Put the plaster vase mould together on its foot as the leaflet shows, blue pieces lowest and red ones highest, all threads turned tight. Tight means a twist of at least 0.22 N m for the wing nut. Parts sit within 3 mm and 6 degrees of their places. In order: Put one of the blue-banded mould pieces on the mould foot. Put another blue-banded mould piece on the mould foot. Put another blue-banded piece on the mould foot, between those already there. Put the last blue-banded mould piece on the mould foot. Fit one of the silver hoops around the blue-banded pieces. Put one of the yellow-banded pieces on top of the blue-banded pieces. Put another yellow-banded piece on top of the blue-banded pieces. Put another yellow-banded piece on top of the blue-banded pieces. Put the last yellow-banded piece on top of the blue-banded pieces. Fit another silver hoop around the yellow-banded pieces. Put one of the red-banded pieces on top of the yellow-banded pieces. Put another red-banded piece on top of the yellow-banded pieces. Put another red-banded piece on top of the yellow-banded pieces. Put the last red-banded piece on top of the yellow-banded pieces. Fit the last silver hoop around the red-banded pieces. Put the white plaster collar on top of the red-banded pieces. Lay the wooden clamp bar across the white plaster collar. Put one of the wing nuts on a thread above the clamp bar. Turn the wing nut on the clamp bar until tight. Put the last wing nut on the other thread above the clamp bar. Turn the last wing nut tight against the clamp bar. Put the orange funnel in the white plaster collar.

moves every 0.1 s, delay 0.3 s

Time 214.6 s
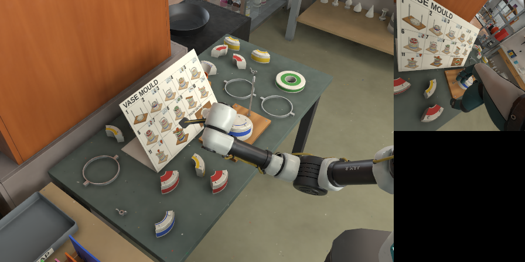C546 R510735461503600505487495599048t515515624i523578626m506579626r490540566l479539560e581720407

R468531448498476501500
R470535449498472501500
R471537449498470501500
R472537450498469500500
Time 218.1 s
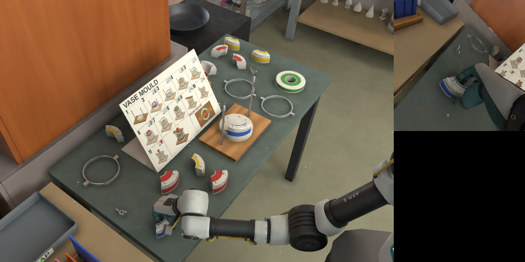C546 R478782413499600500419499559031t515523625i524568626m506569627r490540566l479539560e575726376

Rt502520495i499489497m499490497r500500497
Rr500500497l501500498
Rr500500497l500500498
Rr500500497l500500498
hold
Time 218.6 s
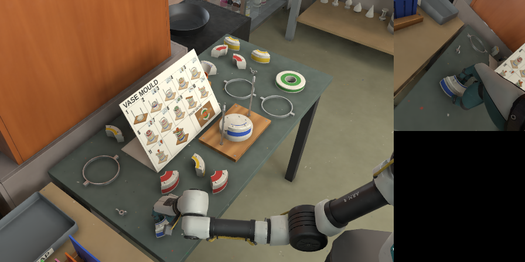C546 R478782413499600500419499559029t515525624i523568625m507569625r490540562l479539556e575726376

Rt501520495r500501497l500501498
R501494499
R502485499500499500500
R506476497500496500500r499501499l500501498
R514471494500490500500
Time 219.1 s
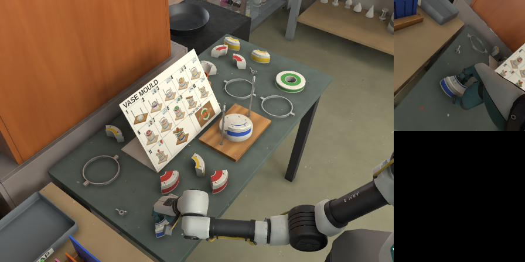C546 R478782413499600500419499559029t515525624i523568625m506569625r490540558l479540553e575726376

R524470490501483500500
R532468487501477501500r500502499
R538467485501473501500
R542465484501469501500
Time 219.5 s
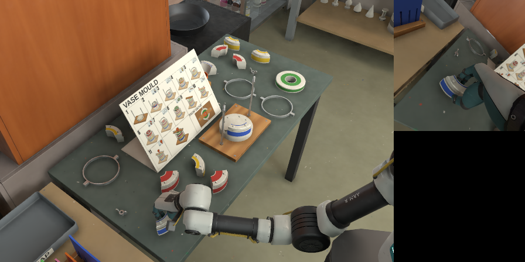C546 R482773411499600500414499551028t515526624i523568625m506569625r490541557l478541551e582730376

R543464483501468501500
R544462483501467501500
R545462482501466501500
R544463482501466501500
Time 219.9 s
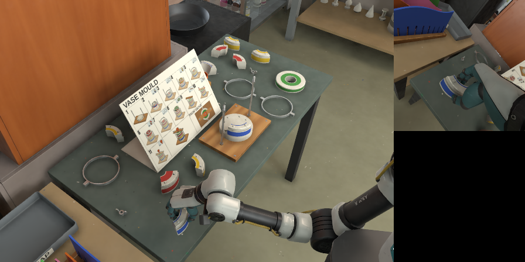C546 R497761406497600502401497515028t515526624i523568625m506569625r490543556l478541551e597735381

R540467483500470501500
R533472486500475500500
R522481490499483499500
R510490495
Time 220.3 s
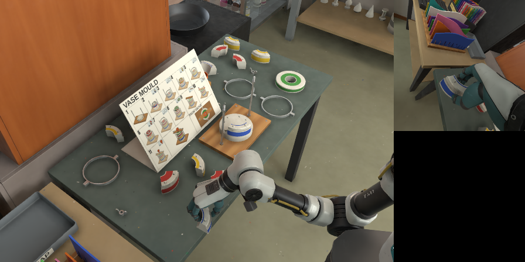C546 R514746399494600502405495470028t515526624i523568625m506569625r490543556l478541551e610734397

hold
R499499498500500500500
R499499499
hold
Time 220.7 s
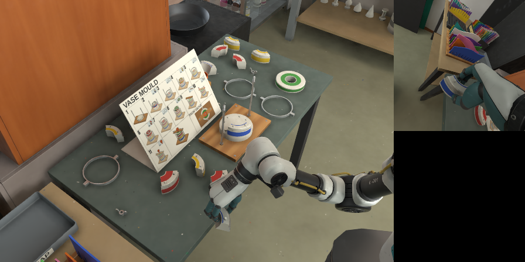C546 R522740396494600501412495452028t515526624i523568625m506569625r490543556l478541551e615730406

hold
hold
hold
R499499498
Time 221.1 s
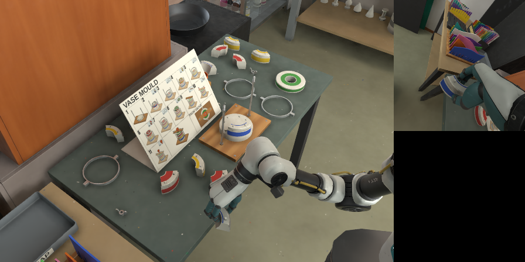C546 R522740396494600501412495452028t515526624i523568625m506569625r490543556l478541551e615730406

R498499498
hold
hold
R500498499
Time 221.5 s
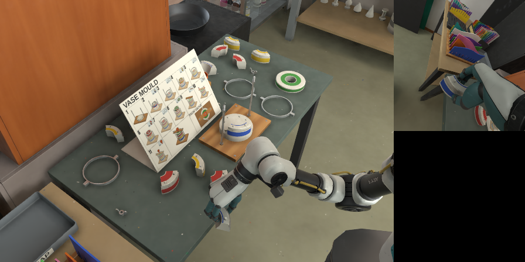C546 R522741396494600501412495452028t515526624i523568625m506569625r490543556l478541551e615731406

hold
hold
B499499501
B498497502
B497495503
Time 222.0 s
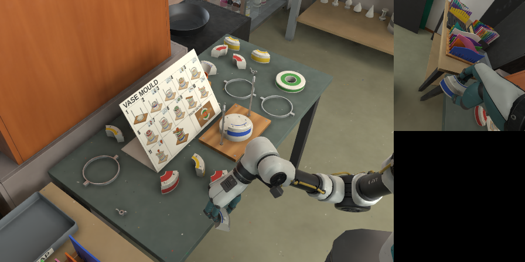C546 R521741396494600501412495452028t515526624i523568625m506569625r490543556l478541551e614731406

B496493504
B495491505
B493489507
B492487508
